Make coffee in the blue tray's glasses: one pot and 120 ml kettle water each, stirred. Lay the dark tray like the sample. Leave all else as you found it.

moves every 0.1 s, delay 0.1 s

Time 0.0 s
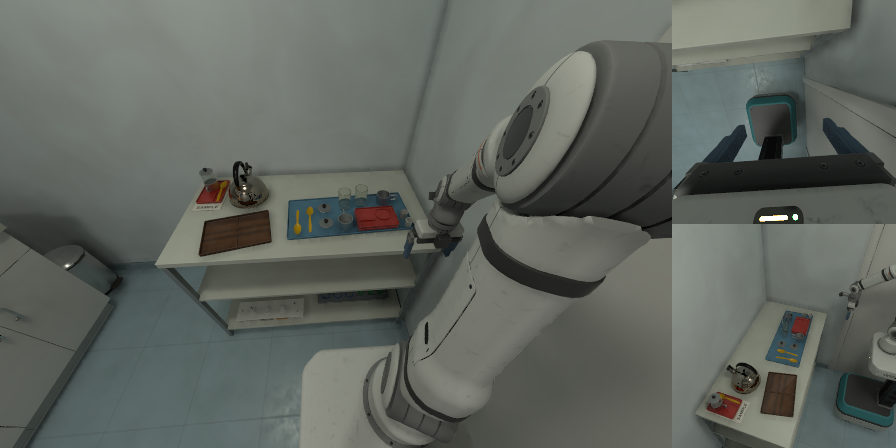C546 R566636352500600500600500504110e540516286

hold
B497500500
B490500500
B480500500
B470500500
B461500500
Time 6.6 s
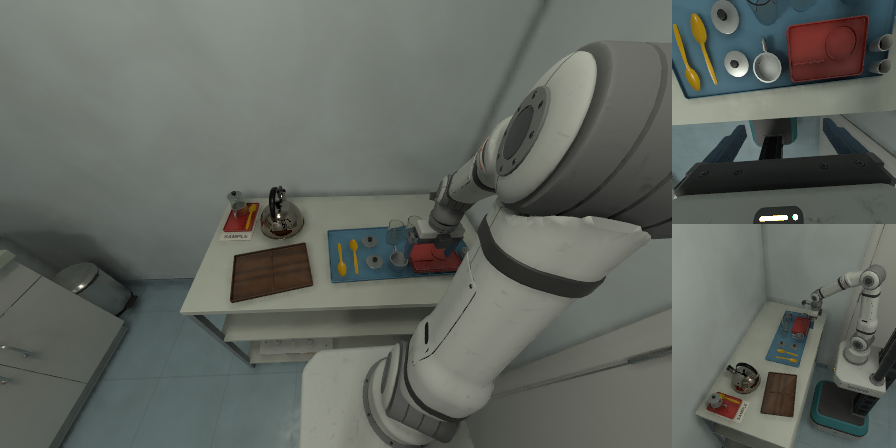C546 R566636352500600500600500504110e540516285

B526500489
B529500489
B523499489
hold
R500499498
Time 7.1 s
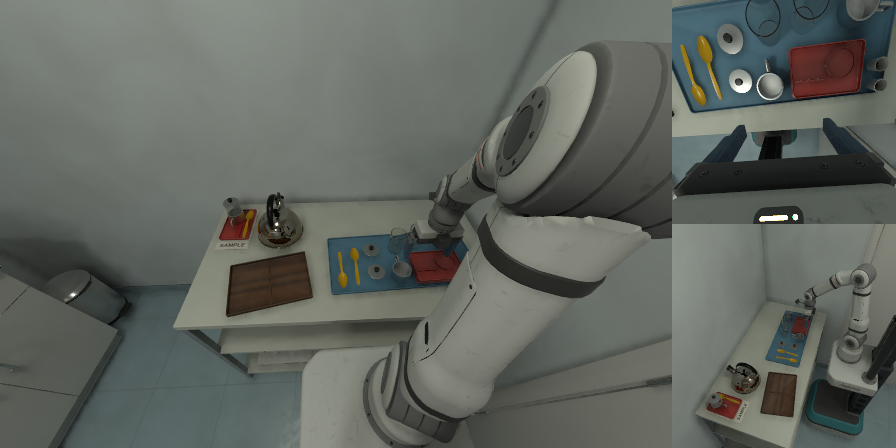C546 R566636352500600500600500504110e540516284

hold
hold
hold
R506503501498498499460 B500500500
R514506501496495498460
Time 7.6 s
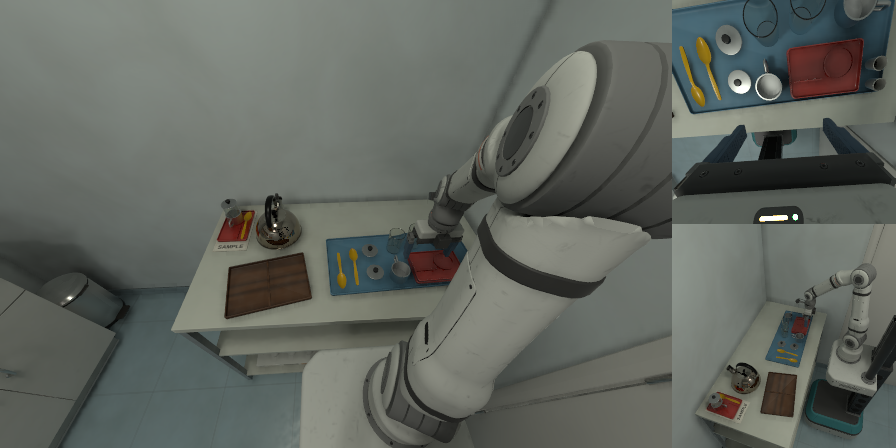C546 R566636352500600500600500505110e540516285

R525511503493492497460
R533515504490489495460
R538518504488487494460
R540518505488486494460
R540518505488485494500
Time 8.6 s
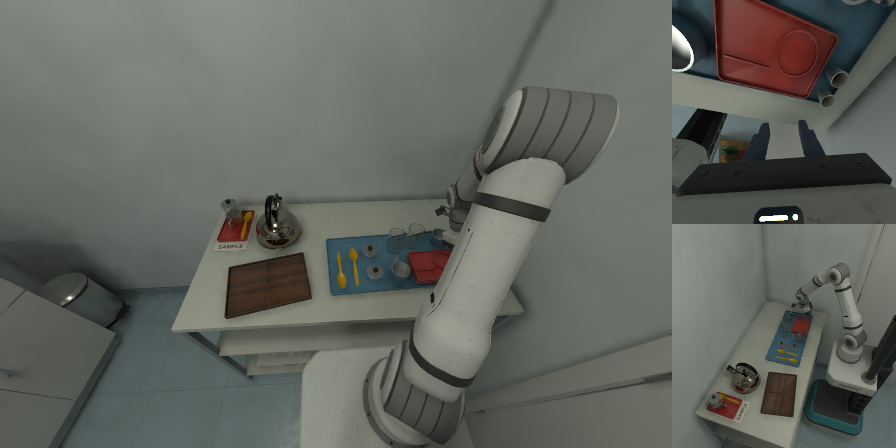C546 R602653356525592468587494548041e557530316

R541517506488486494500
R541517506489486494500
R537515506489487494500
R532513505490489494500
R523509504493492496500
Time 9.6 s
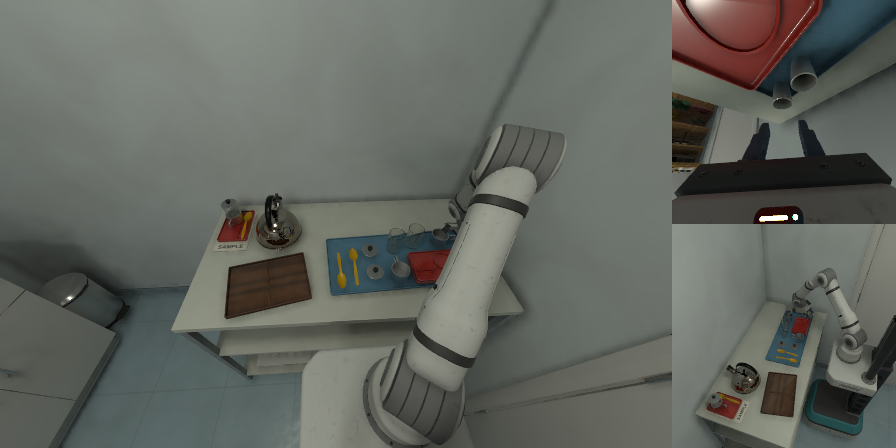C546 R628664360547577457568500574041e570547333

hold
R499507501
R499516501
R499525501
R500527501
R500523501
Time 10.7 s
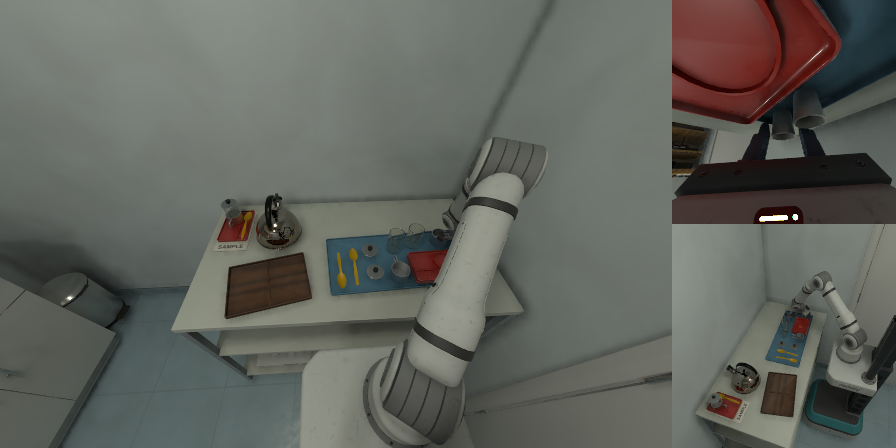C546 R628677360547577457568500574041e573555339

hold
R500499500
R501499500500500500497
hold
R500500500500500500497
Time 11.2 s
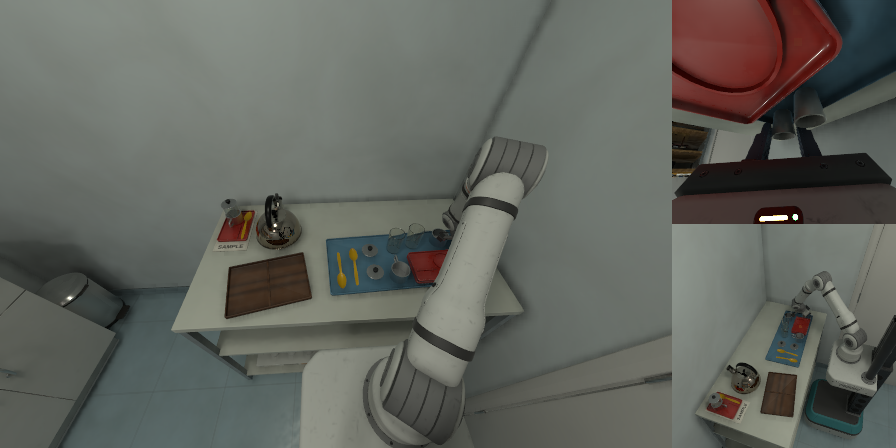C546 R628677360547577457568500574035e573555339

hold
R500500500500500500497
R500500500
hold
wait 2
R500491500
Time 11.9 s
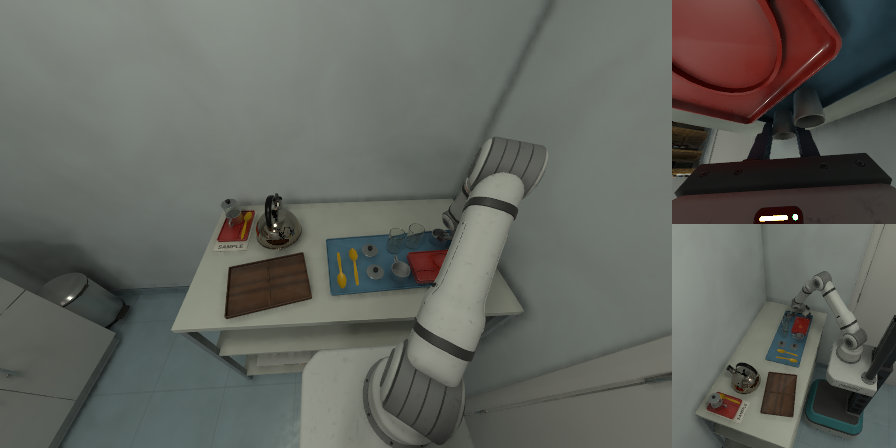C546 R628677360547577457568500574032e573555339

R499481500
R497466501501500501500
R493456504502500502500
R485452512505500505500
R475456519508500509500
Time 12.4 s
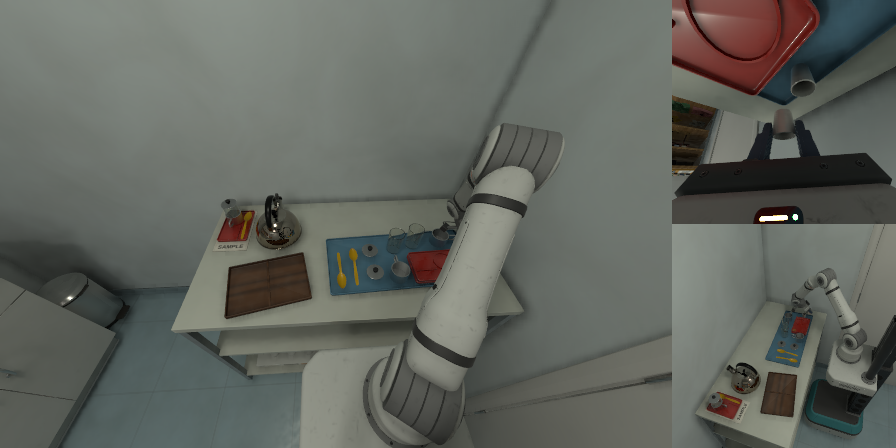C546 R626665361546578458568500574032e569547333

R467466525511500512500
R462477529512500514500
R459487532513500515500
R459493532514501515500
R459497532514501515500
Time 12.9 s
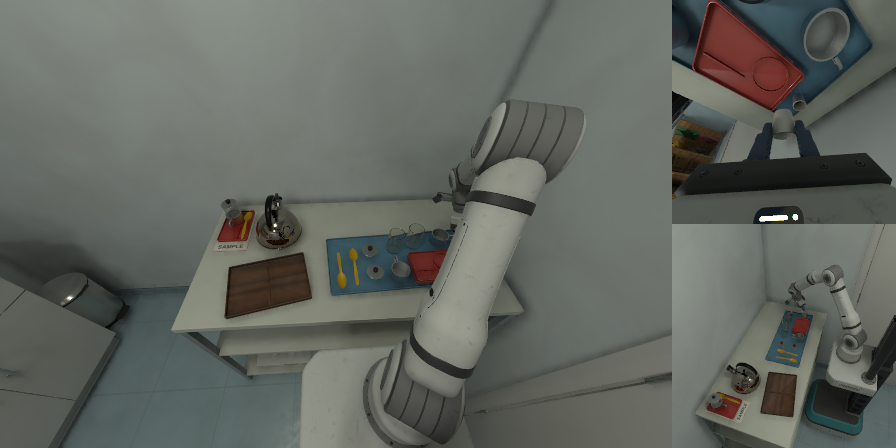C546 R607648376526594476568500574032e560535324

R459500532513500516500
R459502532513500516500
R458501532514500515500
R458500532514500515500
R459501532514500515500
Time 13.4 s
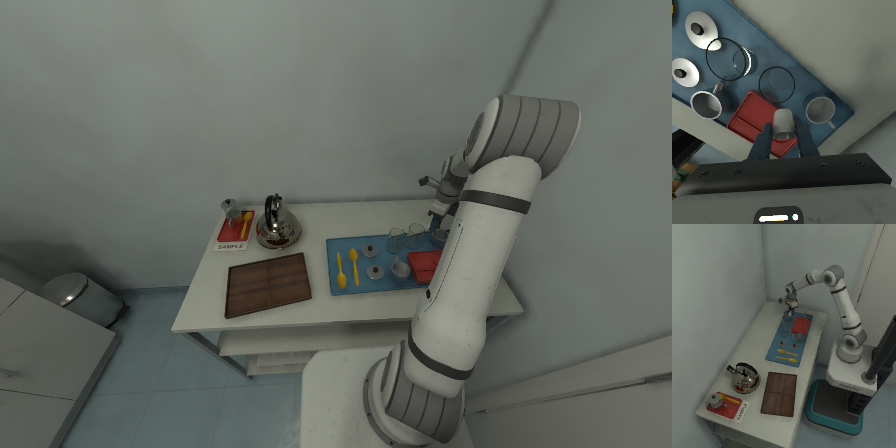C546 R586648392501600500568500573032e557533323

R462504530514501516500
R467506526514501516500
R481506515514500515500
R494506504513500515500
R502505498514500516500
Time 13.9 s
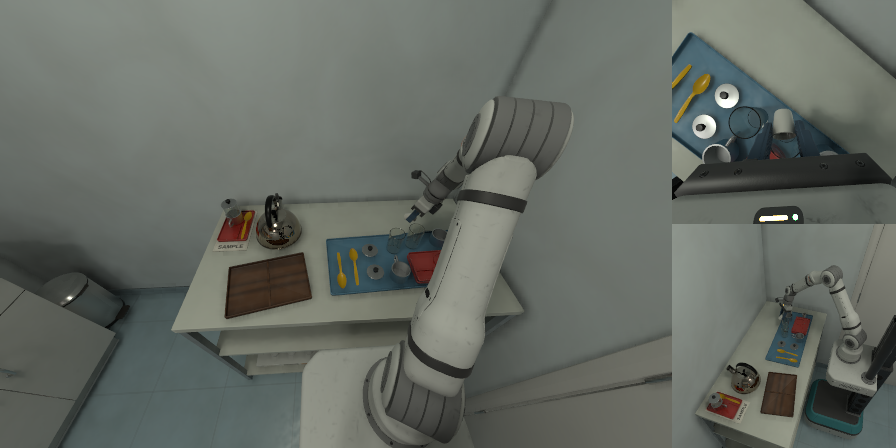C546 R571649404477595521568500573032e557534324

R503505497514500516500
R503504498514500515500
R502503498513500514500
R502502498514500515500
R503502498514500515500
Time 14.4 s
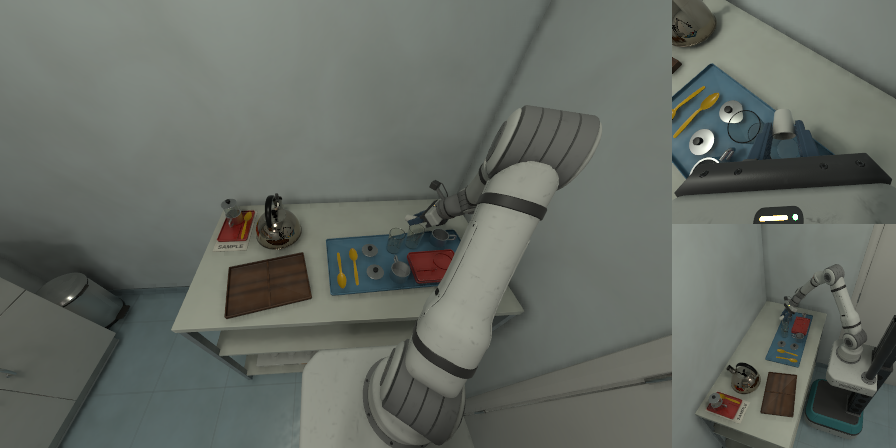C546 R572652403454578542568500573032e566537323

R504502498514500515500
R502501498514500514500
R501499499514500515500
R502498499513500515500
R503498498513500515500
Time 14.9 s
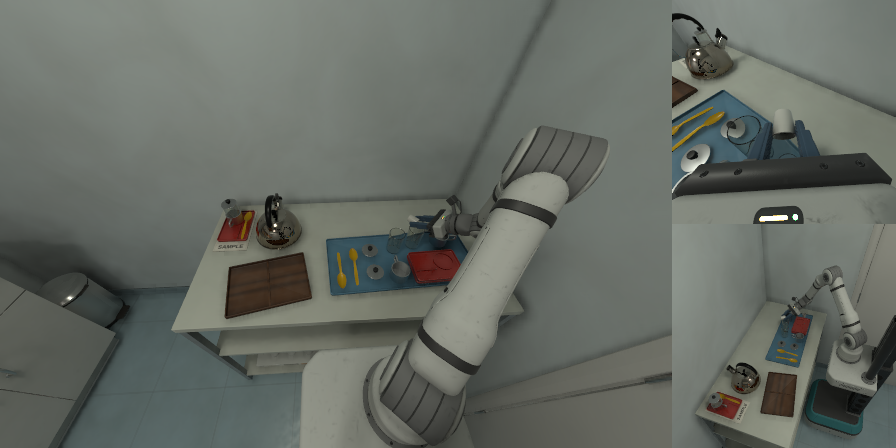C546 R573652402435547560568500573032e578545326

R502498498513500514500
R502498498512500513500
R502498499511500512500
R501498498508500509500
R501499499505500505500
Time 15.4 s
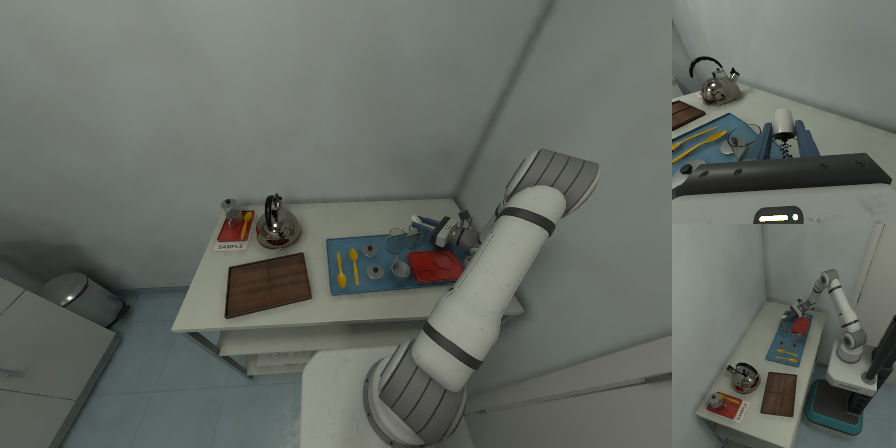C546 R574652401428518567568500573032e587556330

R500499499
hold
hold
hold
hold
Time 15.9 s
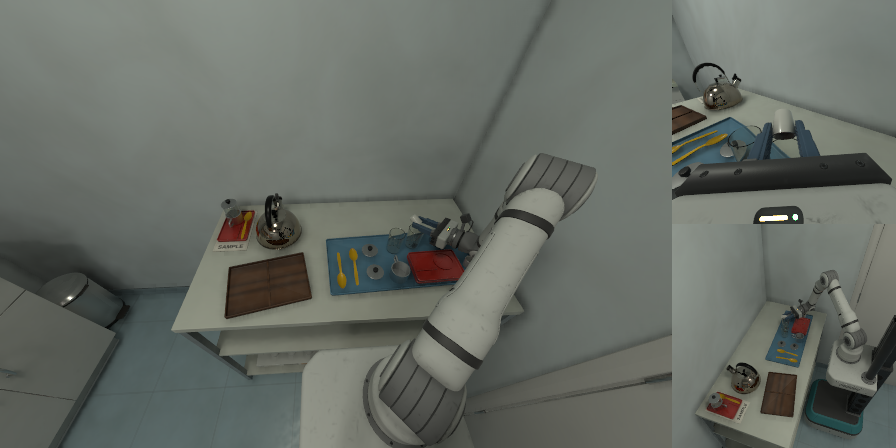C546 R575651401428514567568500573032e589558331

hold
hold
R499500500498500498500
R499501501496500496500
R498501501493500492500
R498502501490500489500
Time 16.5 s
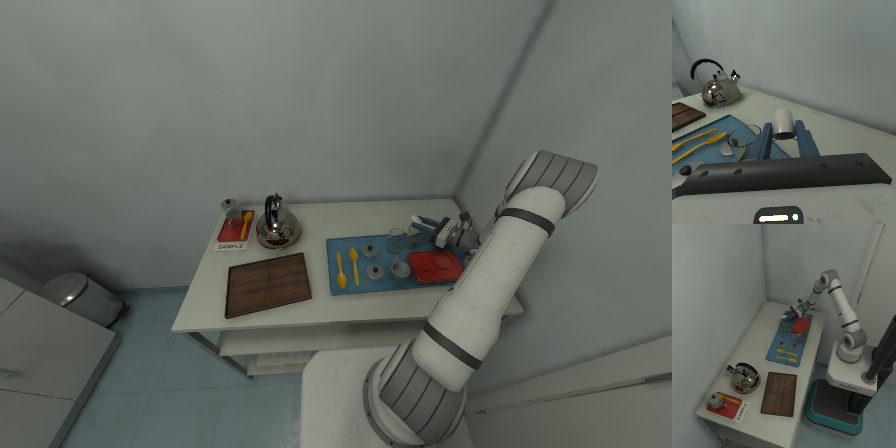C546 R574652401428519567568500573032e588557331

R498501502487500487500
R497502502486500486500
R498502502487500485500
R498501501487500485500
R498500501487500486500
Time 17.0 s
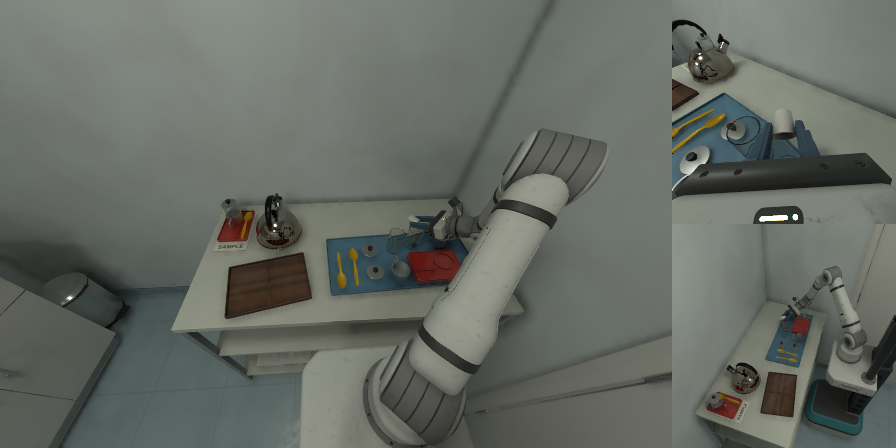C546 R573653402437550559568500573032e579546327

R498499501487500486500
R498499502487500486500
R497497502487500485500
R497497502486500485500
R498497501486500486500
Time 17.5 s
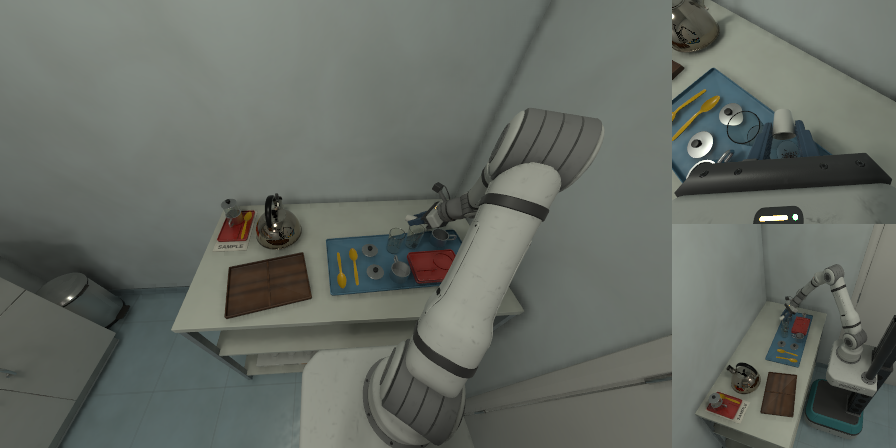C546 R572652403453577544568500573032e568538324

R498497502487500486500
R498497502487500486500
R498495502487500486500
R501495499487500485500
R513494490487500485500
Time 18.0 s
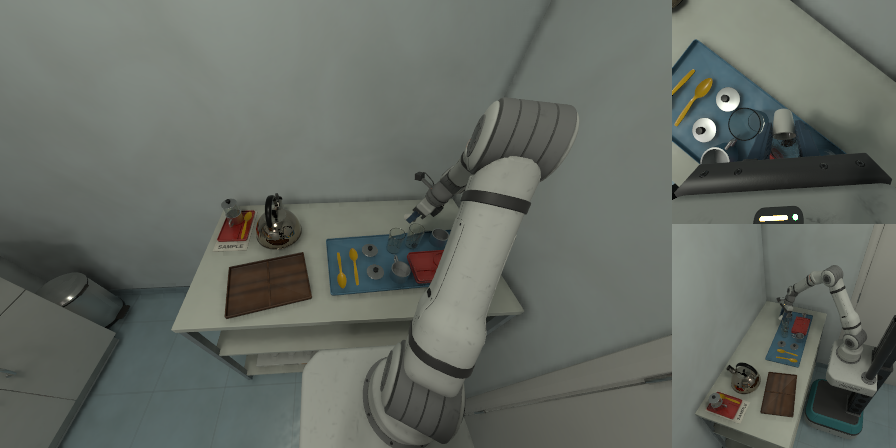C546 R571650404475594523568500573032e558535324

R527495479487500486500
R537497471487500486500
R540499469487500485500
R540500469486500485500
R541500468486500486500
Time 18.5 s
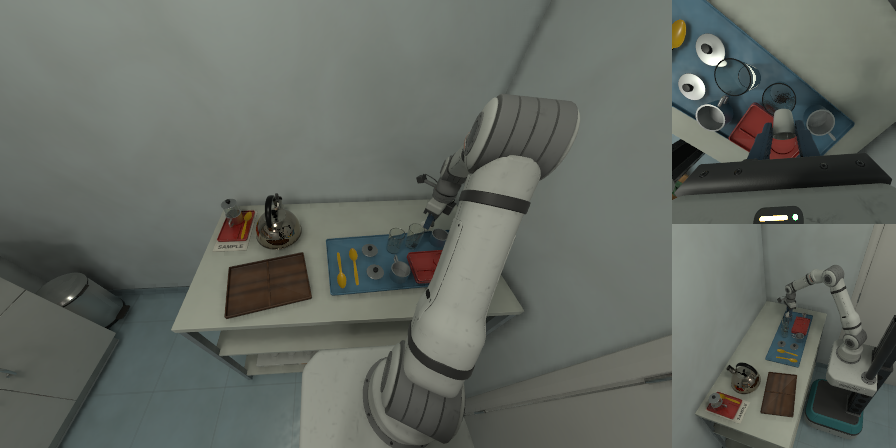C546 R586648393500600501568500573032e556533323

R541500468486500486500
R541500468487500485500
R540502468487500485500
R540504468486500485500
R540509468486500485500
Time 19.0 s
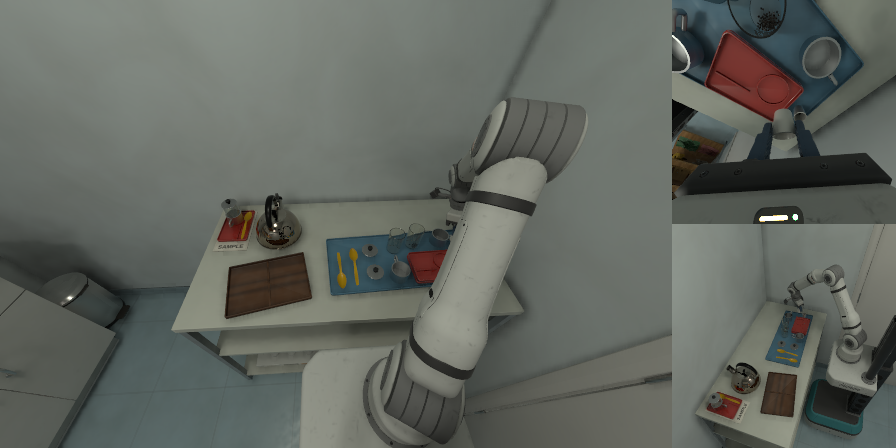C546 R605648378522595480568500573032e560534323

R539516469486500486500
R536526470487500487500
R532536474489500488500
R522543482492499492500
R513545489495500495500
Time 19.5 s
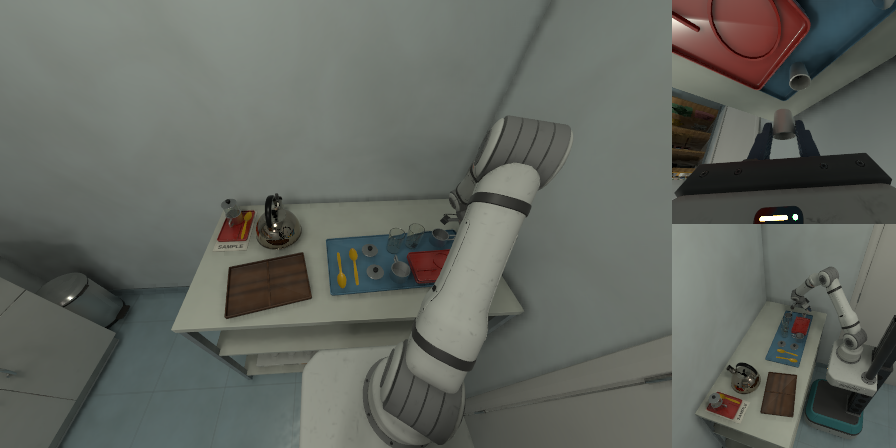C546 R625661362545579459568500573032e567543330

R506538494
R502528497499500499500
R500518499
R499512500
R500506500
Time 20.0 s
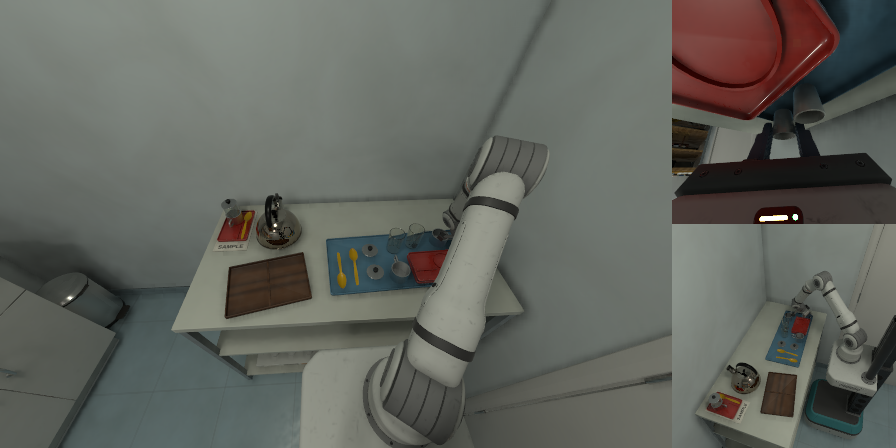C546 R628676360547576456568500574032e573554339

hold
hold
R499501500500500500509
hold
hold
hold
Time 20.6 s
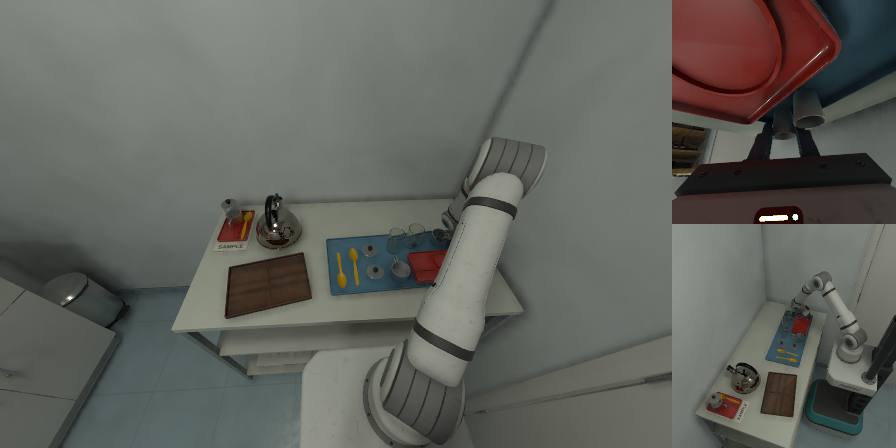C546 R627677360548576456568500574033e573555340

hold
hold
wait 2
R500492499
R500484501
R499476507
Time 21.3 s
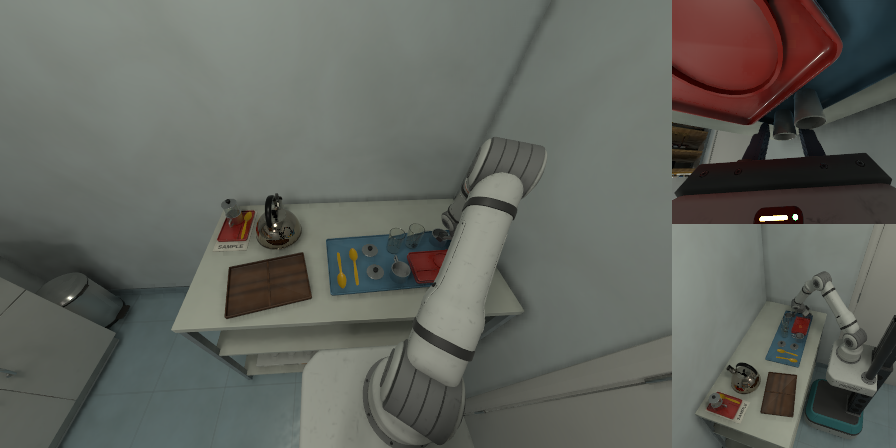C546 R627676360547576456568500574041e573554339

R497473516
R495478524
R494486527
R495493522
R497496514
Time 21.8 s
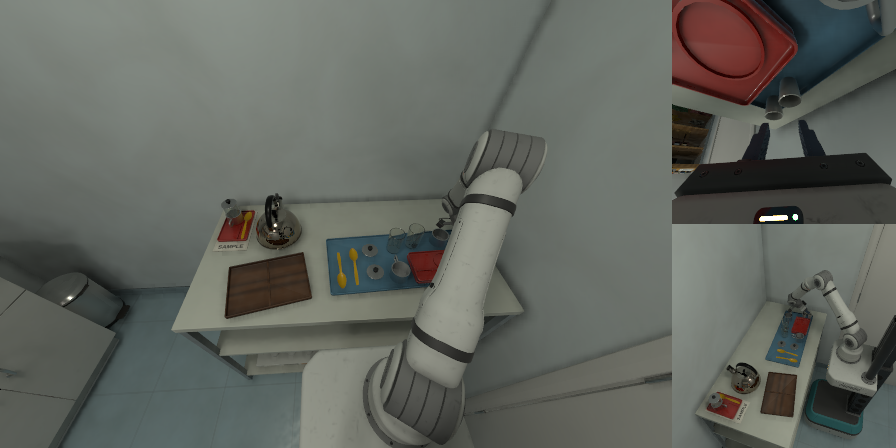C546 R626666369548577457568500574041e569551338

hold
R499499501
hold
hold
R500500500
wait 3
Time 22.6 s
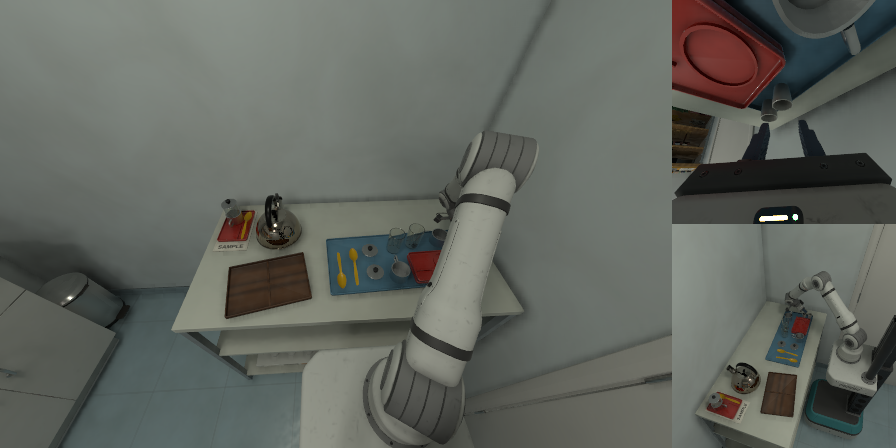C546 R625664373548576456568500574041e568552339

R500508500
R501516500
R501524500
R501526500
R500523499
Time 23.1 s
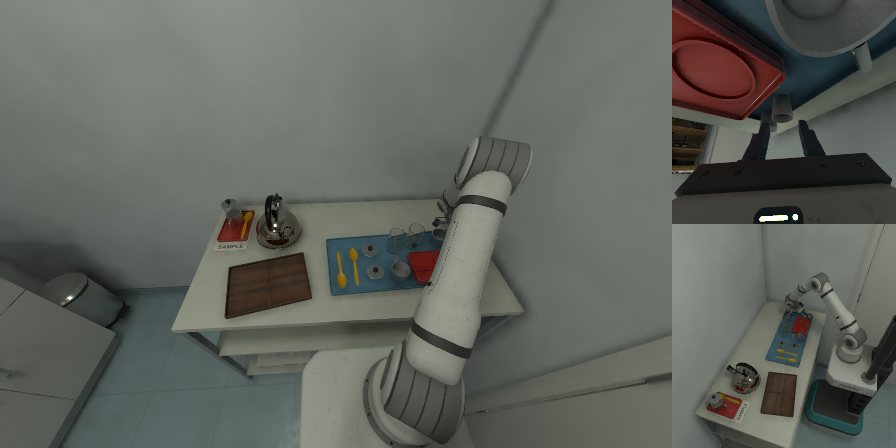C546 R625672373547576456568500574041e569555342

R500515500
hold
R500502500
R500500500
R500500500500500501497
hold
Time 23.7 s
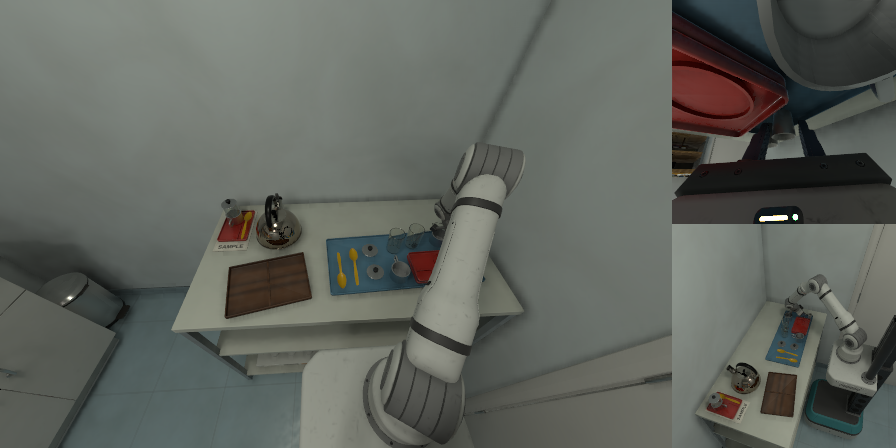C546 R625677372548576456568500574041e570560345

R500500500500500500500
R500500500500500500497
hold
R500499499500500500497
hold
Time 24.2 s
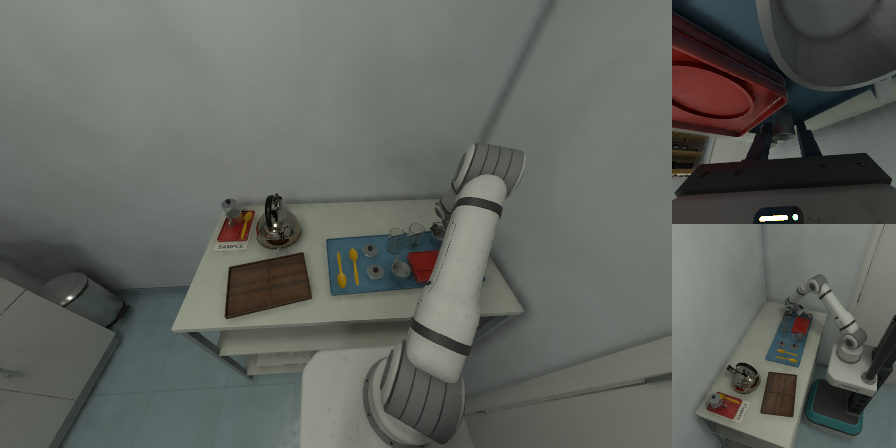C546 R625677373547577456568501574035e571560344

R500500500500500500497
hold
hold
hold
hold
R500490500
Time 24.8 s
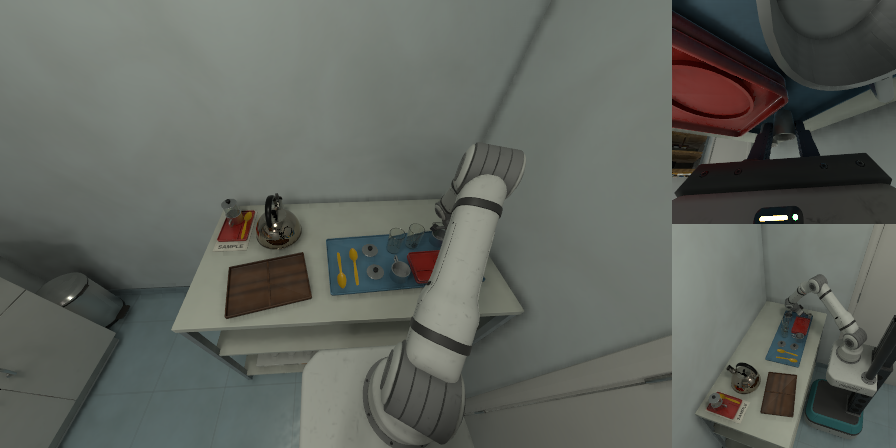C546 R625677372547577456568500574032e571560345

R499479500
R496465501501500501500
R491456502502499502500
R480453506504498506500
R468457509507497510500
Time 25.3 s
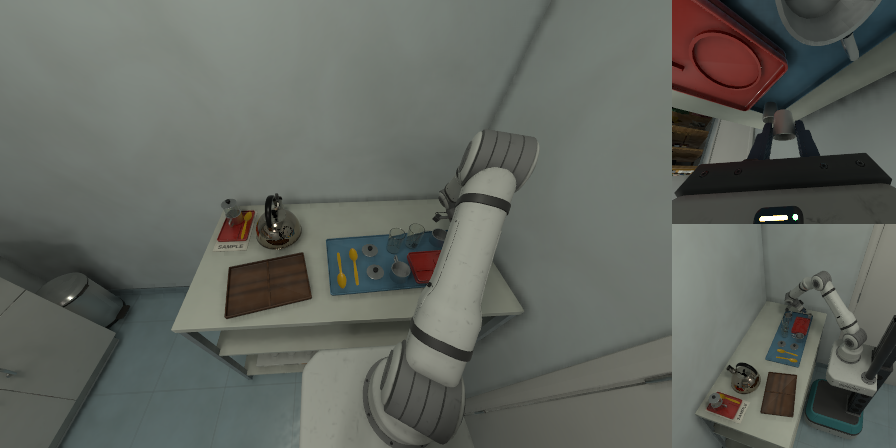C546 R623665373546578458567500574032e567551339

R457467513509496513500
R450477515510496515500
R447487517511496516500
R447493517511495517500
R447497516511495517500
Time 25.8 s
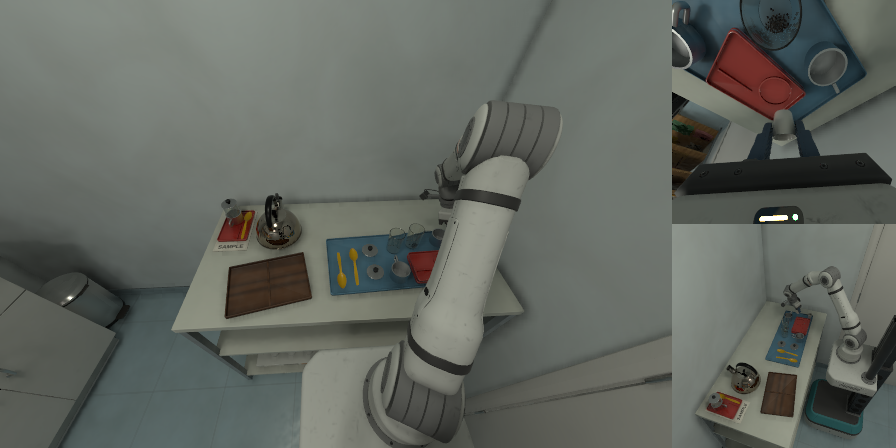C546 R599649381527593476561502579032e557536327

R446499517511495517500
R446501517511496517500
R446501517512496517500
R446501517512496517500
R446501517511495517500
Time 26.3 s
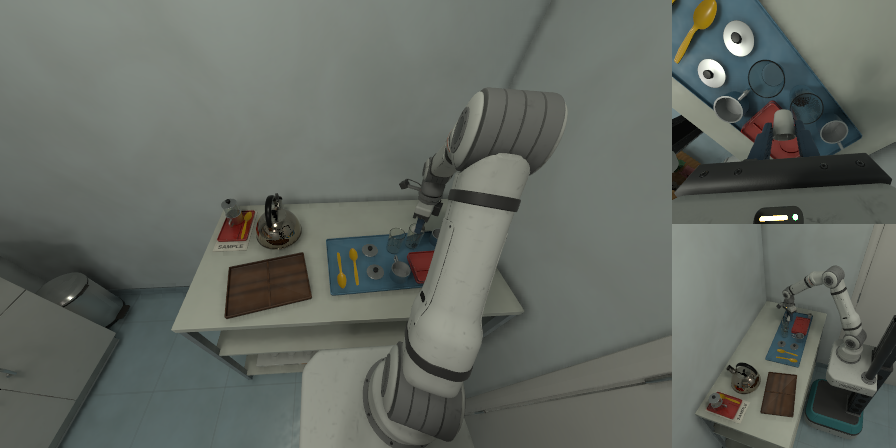C546 R571648390500600497553502585032e550531322

R448502517511495517500
R452503515511496517500
R470505508511498517500
R490507502510499518500
R503507499510500519500
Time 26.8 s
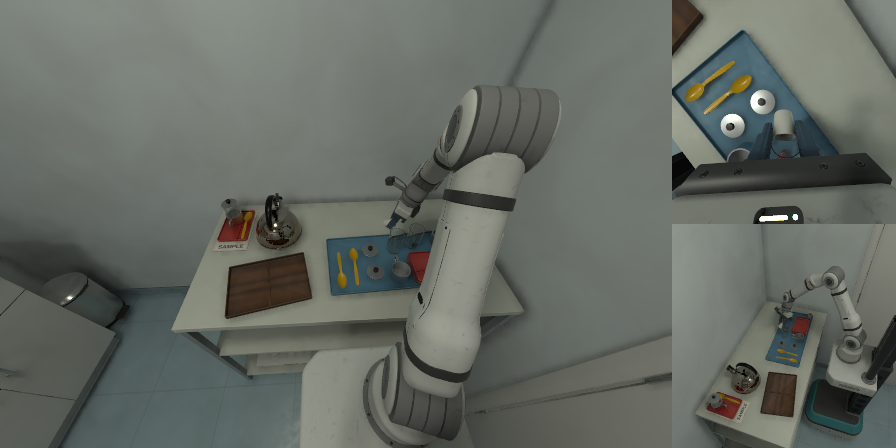C546 R550650397471595515547500588032e548530321

R504505499510500519500
R503503499510500518500
R503503499509500518500
R503503499509500518500
R503502499510500518500
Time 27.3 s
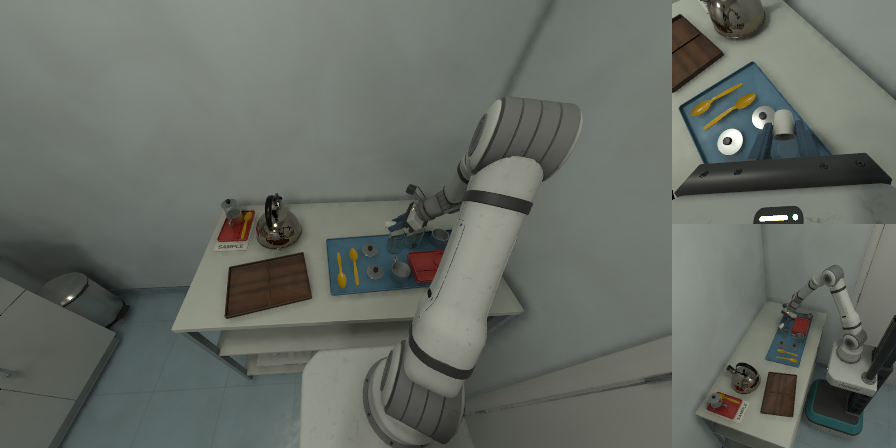C546 R551652396443576530547500588032e558534323

R503501499510500518500
R503501498510500518500
R503500499509500518500
R502499499509500518500
R502498499509500518500
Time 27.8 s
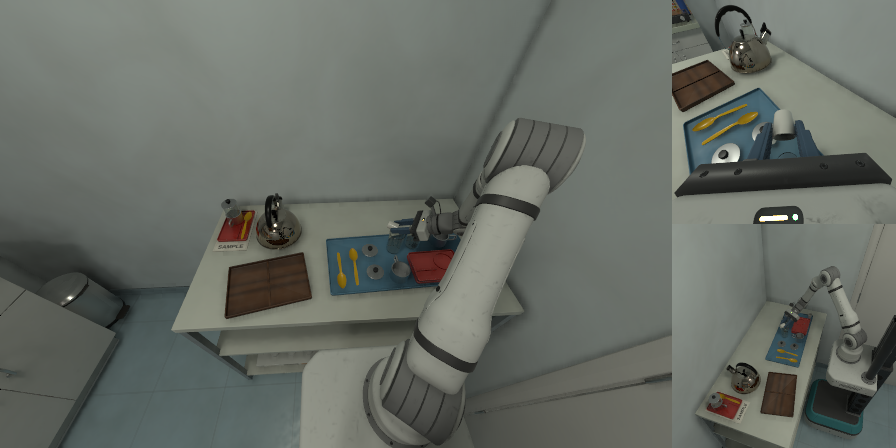C546 R553653395424551540547500588032e570543329

R503498499509500518500
R503497499509500516500
R502498498508500514500
R501498499505500510500
R501499499503500507500
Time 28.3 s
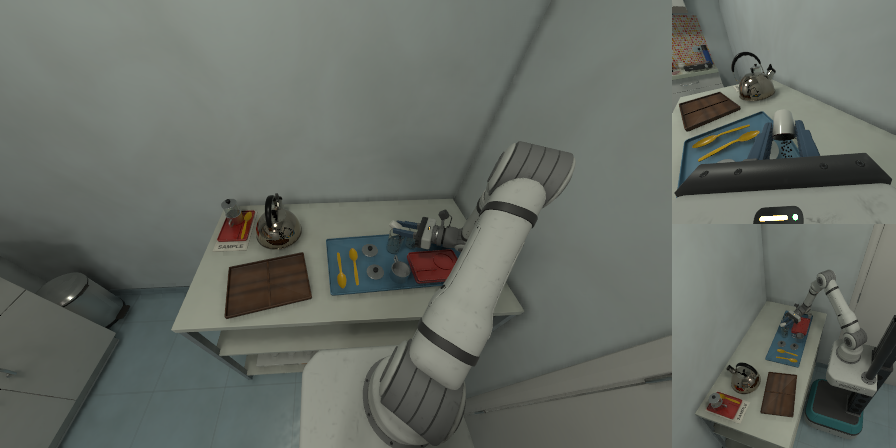C546 R554652395413518546547500588032e580555335

hold
hold
hold
hold
R500500500
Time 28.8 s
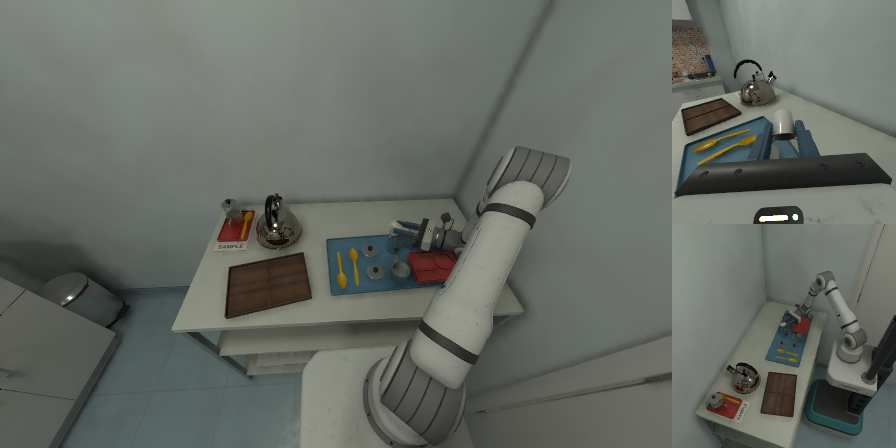C546 R554651394413514547547500588032e582558336

hold
hold
R499500500499500497500
R499501500497500494500
R498501501495500490500
R498501501493500487500
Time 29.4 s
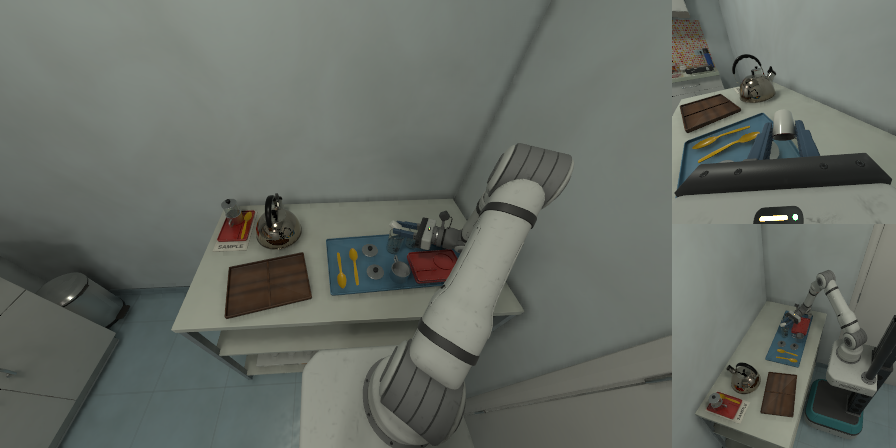C546 R554652395414520546547500588032e581556335

R497501501492500484500
R497501501491500483500
R497501501490500482500
R498501501490500482500
R498501501491500482500
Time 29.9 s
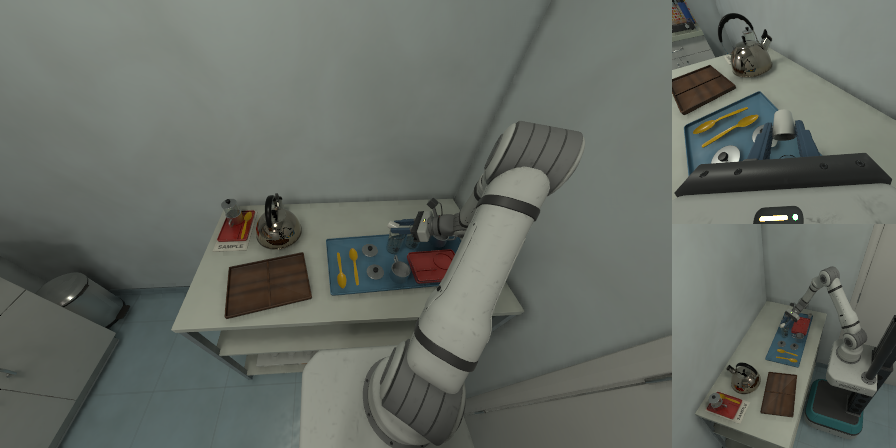C546 R553652395424551540547500588032e572544330

R498500501491500483500
R497498501491500483500
R497497501491500482500
R497497501491500482500
R497497501491500483500
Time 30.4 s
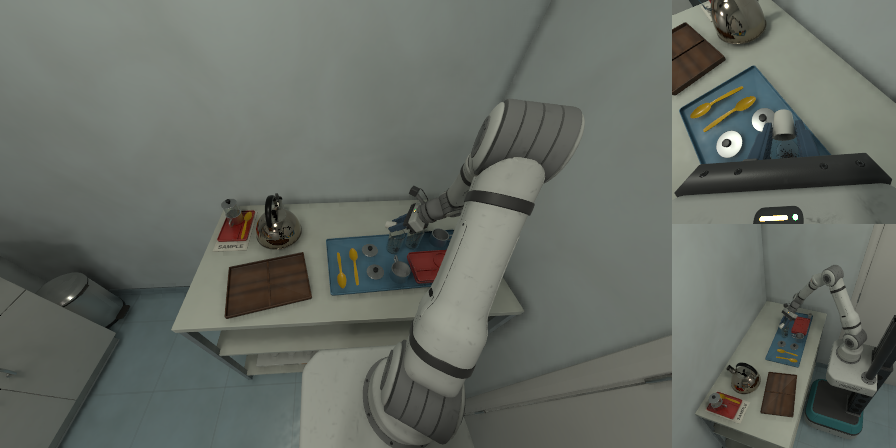C546 R551652396442575531547500588032e560535324

R497497501491500483500
R497496501490500482500
R497494501490500482500
R502492500491500483500
R520494494490502484500
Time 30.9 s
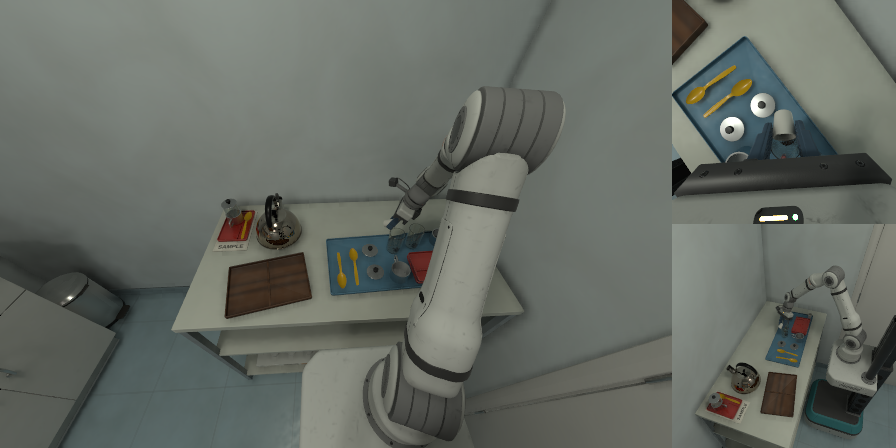C546 R550650397471595515547500588032e549531321

R540497488490504484500
R552500484489505484500
R553500483489504484500
R553500483489504484500
R553500483489505484500
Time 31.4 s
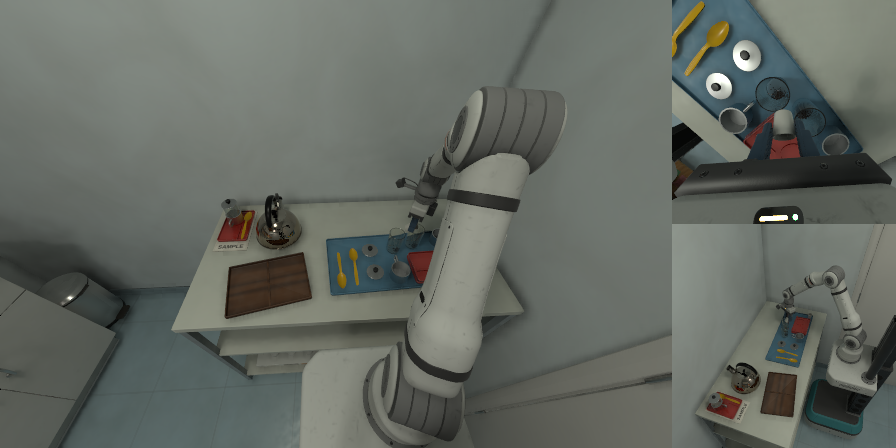C546 R571648390499600498553502585032e549531321

R553500483488505484500
R553500483488505484500
R552502483488505484500
R552505482489505484500
R552510483489504484500
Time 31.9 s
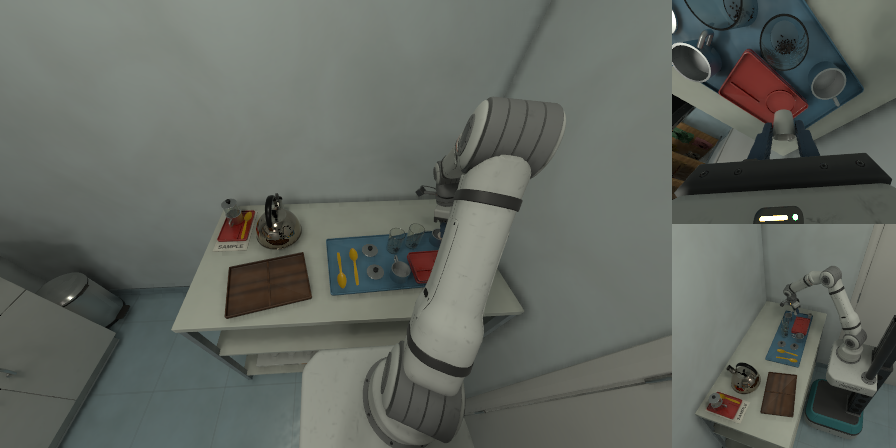C546 R598649382525594477561503579032e555535326

R552515483489504484500
R547525484489504485500
R541534486490504487500
R529543490493503491500
R518546493496502494500
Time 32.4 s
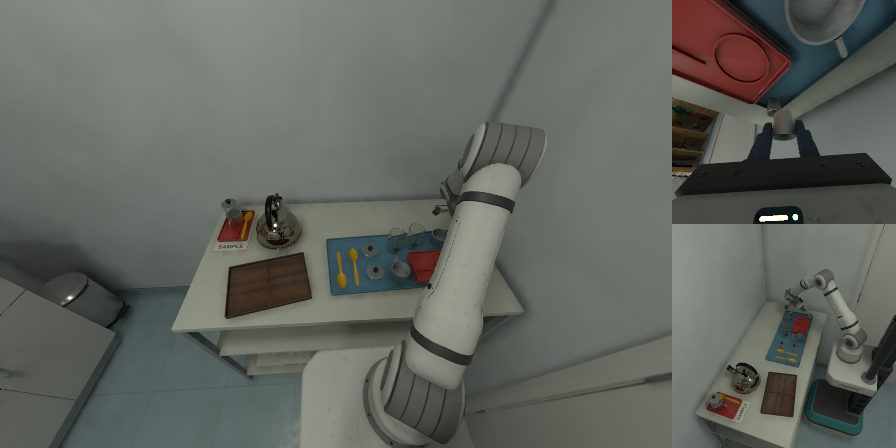C546 R620658375544581460566501575032e565547336

R508539496
R502528498
R500518499
R500512499
R500506500
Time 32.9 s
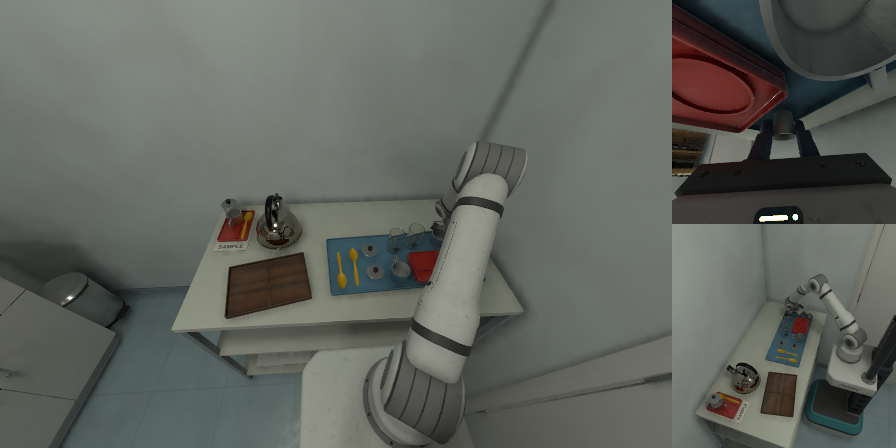C546 R625676372547577457568500574032e570559344

hold
R499500500
hold
R500500500500500500509
hold
hold
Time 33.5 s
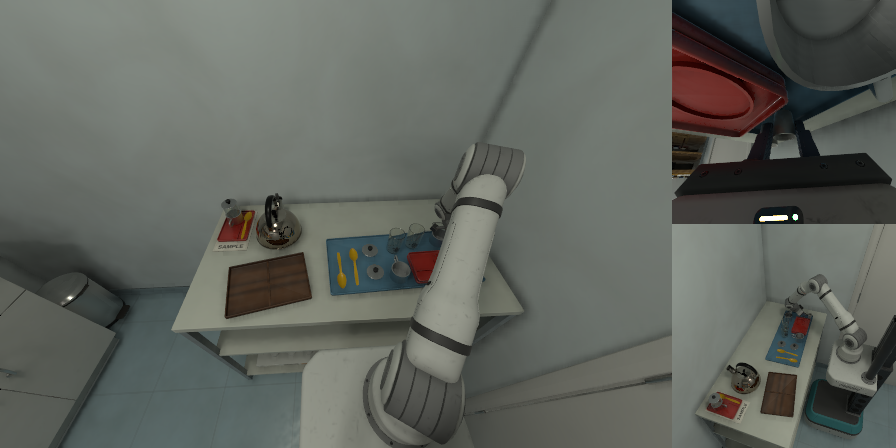C546 R625677373547577457568500574033e570560344

hold
hold
hold
R500491499
R499480500
R493466502500498502500
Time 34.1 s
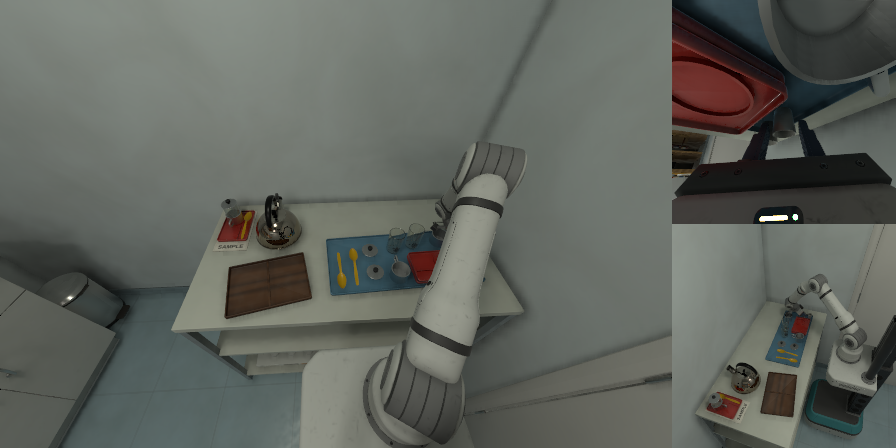C546 R625675372547577457568500574041e570559344

R485458505499495503460
R472460510499491506500
R460468515499487510500
R451479518499485512500
R449486519499484512500
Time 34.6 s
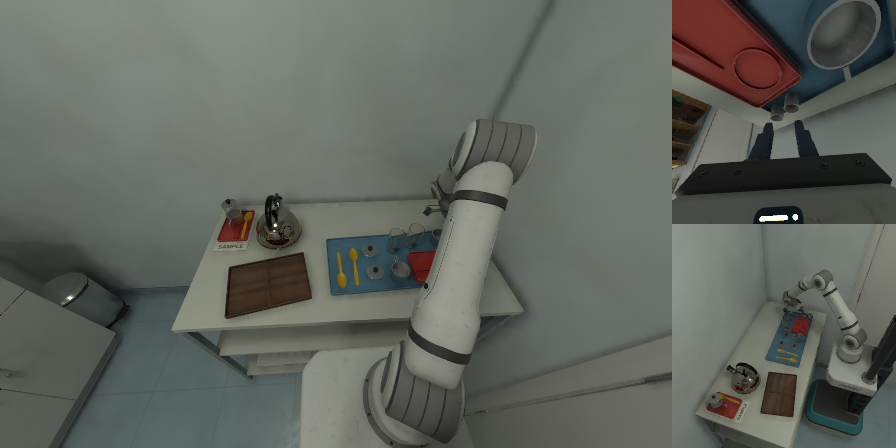C546 R612657378545581463555507583026e561546337

R448492520499484512500
R448494520499484512500
R448496520499484512500
R448497519499484512500
R448496519499483512500
